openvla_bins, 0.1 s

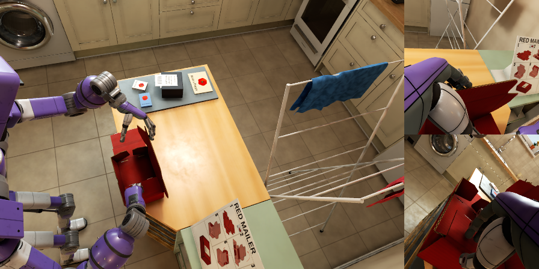R -261 257 1096, 2 28 96, -32 -91 27, 25, tips 15 27 124, 21 66 125, 4 68 125, -12 68 122. L -239 13 1011, -1 98 22, -93 7 -36, 92, tips 15 7 125, 21 -100 125, 4 -100 125, -13 -101 122. Base. Camera 1986, 11 -50 -86

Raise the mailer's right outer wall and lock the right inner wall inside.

129 130 125 128 128 128 75 128 128 128 128 128 128 128 128 128 128 128 128 128 128 128 128 128 128 244 128 128 128 128 128 128 128 128 128 128 128 128 128 128 128
